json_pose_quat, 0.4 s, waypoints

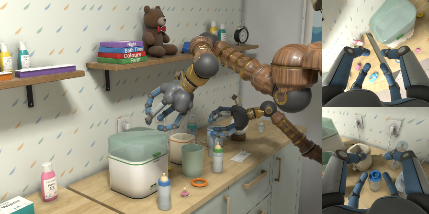R 635 54 1024, 72 60 -34, 28 -70 -66, 78, tips 0 -49 179, 49 0 179, 0 48 179, -49 0 179. L 397 609 1210, 64 27 -72, 33 -94 -6, 50, tips 0 35 179, 35 0 179, 0 -35 179, -35 0 179. Base. Camera -605 1354 1561, 77 -59 -24, -61 -79 -2
{"right": {"position": [0.635, 0.054, 1.024], "rotation": [0.386, -0.817, 0.034, -0.428], "gripper": 0.078, "thumb": [0.000, -0.049, 0.179], "index": [0.049, 0.000, 0.179], "middle": [0.000, 0.048, 0.179], "ring": [-0.049, 0.000, 0.179]}, "left": {"position": [0.397, 0.609, 1.210], "rotation": [0.089, -0.916, -0.143, -0.364], "gripper": 0.050, "thumb": [0.000, 0.035, 0.179], "index": [0.035, 0.000, 0.179], "middle": [0.000, -0.035, 0.179], "ring": [-0.035, 0.000, 0.179]}, "base": [0.000, 0.000, 0.000]}

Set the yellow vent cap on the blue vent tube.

{"right": {"position": [0.624, 0.018, 1.051], "rotation": [0.386, -0.817, 0.034, -0.427], "ring": [-0.048, 0.000, 0.179]}, "left": {"position": [0.446, 0.547, 1.216], "rotation": [0.062, -0.920, -0.211, -0.325]}, "base": [-0.001, 0.000, 0.000]}
